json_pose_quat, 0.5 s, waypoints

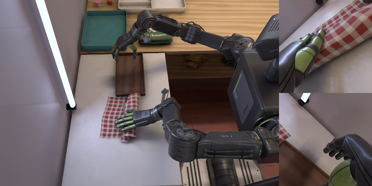R 551 -338 152, -1 1 -100, 99 17 -1, 74, tips 15 2 125, 21 91 125, 4 91 125, -13 91 121, -28 93 108. L 494 -51 -8, 16 -1 -99, -99 6 -16, 28, tips 57 -105 72, 27 -144 96, 4 -153 102, -18 -145 98, -40 -123 86. Base. Camera 502 644 1085, -1 -63 -78, -100 2 0
{"right": {"position": [0.551, -0.338, 0.152], "rotation": [0.007, -0.645, -0.764, 0.000], "gripper": 0.074, "thumb": [0.015, 0.002, 0.125], "index": [0.021, 0.091, 0.125], "middle": [0.004, 0.091, 0.125], "ring": [-0.013, 0.091, 0.121], "little": [-0.028, 0.093, 0.108]}, "left": {"position": [0.494, -0.051, -0.008], "rotation": [0.055, -0.685, 0.724, -0.060], "gripper": 0.028, "thumb": [0.057, -0.105, 0.072], "index": [0.027, -0.144, 0.096], "middle": [0.004, -0.153, 0.102], "ring": [-0.018, -0.145, 0.098], "little": [-0.040, -0.123, 0.086]}, "base": [0.000, 0.000, 0.000]}

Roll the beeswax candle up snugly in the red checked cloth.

{"right": {"position": [0.551, -0.339, 0.154], "rotation": [0.006, -0.645, -0.764, -0.001], "ring": [-0.013, 0.092, 0.121], "little": [-0.027, 0.093, 0.108]}, "left": {"position": [0.564, -0.052, -0.018], "rotation": [0.047, -0.686, 0.724, -0.048], "gripper": 0.029, "thumb": [0.055, -0.103, 0.076], "index": [0.027, -0.144, 0.097], "ring": [-0.018, -0.144, 0.098], "little": [-0.040, -0.123, 0.085]}}
